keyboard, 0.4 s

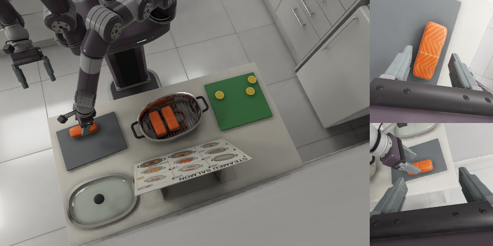R -508 907 460, 27 60 -75, -95 5 -31, 94. L -379 1061 335, -33 93 -18, -47 0 88, 67. Base. Camera 1128, 6 95 32, 100 -6 0

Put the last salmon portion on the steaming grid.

L> a2 f2 s1 e1
